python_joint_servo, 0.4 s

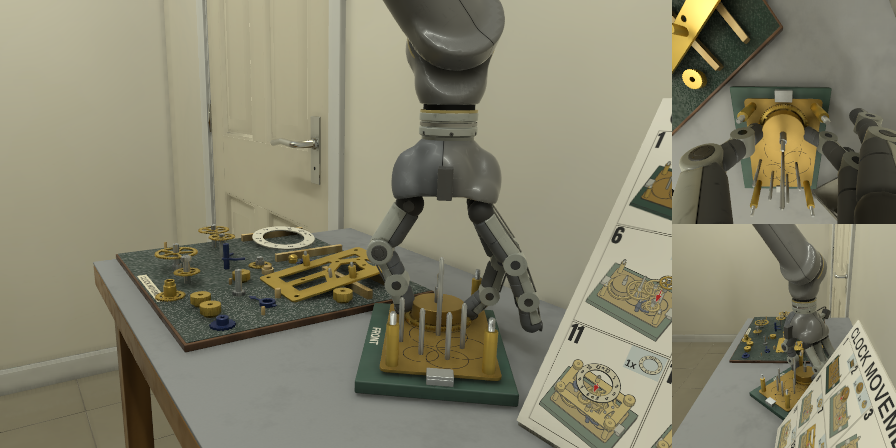R joints -18 52 -20 94 15 44 11, 644 34 49, 0 1 -100, 78 -63 0, 51, tips 0 -39 176, 30 94 177, 0 35 178, -30 94 177. Torso joints 879. Base. Camera 267 -438 267, 45 86 -22, 89 -46 1
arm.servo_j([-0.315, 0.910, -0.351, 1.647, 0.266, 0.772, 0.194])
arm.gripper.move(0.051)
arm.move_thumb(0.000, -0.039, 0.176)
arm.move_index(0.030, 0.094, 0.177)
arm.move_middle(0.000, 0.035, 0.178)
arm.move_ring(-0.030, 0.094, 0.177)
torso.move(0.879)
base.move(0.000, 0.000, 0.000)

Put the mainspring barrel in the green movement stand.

arm.servo_j([-0.315, 0.908, -0.351, 1.648, 0.266, 0.770, 0.194])
arm.gripper.move(0.062)
arm.move_thumb(0.000, -0.045, 0.176)
arm.move_index(0.030, 0.099, 0.175)
arm.move_middle(0.000, 0.041, 0.178)
arm.move_ring(-0.030, 0.098, 0.175)
